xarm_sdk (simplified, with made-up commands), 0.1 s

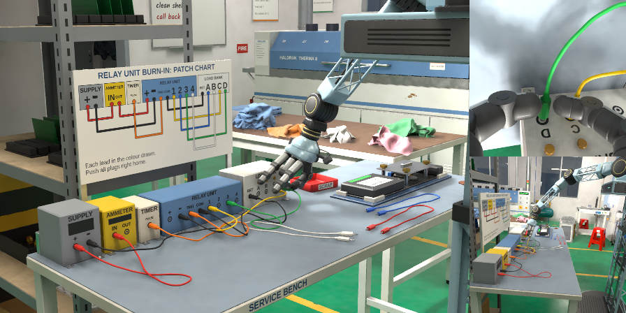R 806 -225 49, 22 27 -94, -18 96 23, 11, tips 0 -18 158, 30 115 165, 0 15 159, -30 118 162. Base. Camera -629 1092 571, 78 -59 -21, -61 -79 -1
arm.set_servo_cartesian([805.8, -225.4, 49.3, 166.3, 15.0, -173.2])
arm.set_gripper_position(59)
arm.move_thumb(0.0, -18.5, 157.8)
arm.move_index(30.3, 114.9, 165.0)
arm.move_middle(0.0, 15.4, 159.4)
arm.move_ring(-30.3, 118.4, 162.1)
base.move(0.0, 0.0, 0.0)

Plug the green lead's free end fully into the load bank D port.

arm.set_servo_cartesian([805.4, -226.1, 49.1, 166.2, 16.4, -169.5])
arm.set_gripper_position(98)
arm.move_thumb(0.0, -21.2, 158.1)
arm.move_index(30.3, 124.2, 157.0)
arm.move_middle(0.0, 19.2, 159.8)
arm.move_ring(-30.3, 124.7, 157.0)
base.move(-0.1, 0.0, 0.0)
